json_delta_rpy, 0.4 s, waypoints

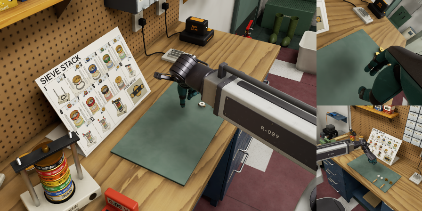R 599 -198 110, 0 1 -100, 30 -95 -1, 34, tips 15 23 122, 23 72 123, 6 72 123, -9 31 78, -18 32 70. Base. Camera 166 541 794, 46 -62 -64, -80 -60 0

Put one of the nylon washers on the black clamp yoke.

{"arm": {"position": {"x": -22.2, "y": -109.7, "z": -53.8}, "rotation": {"roll": -0.5, "pitch": 0.6, "yaw": -12.9}, "thumb": {"thumb_x": 0.2, "thumb_y": 0.0, "thumb_z": 0.0}, "index": {"index_x": 0.0, "index_y": 0.2, "index_z": 0.0}, "middle": {"middle_x": 0.0, "middle_y": -0.7, "middle_z": -0.7}, "ring": {"ring_x": 0.0, "ring_y": -0.1, "ring_z": -0.6}, "little": {"little_x": 0.9, "little_y": 0.3, "little_z": 0.2}}}
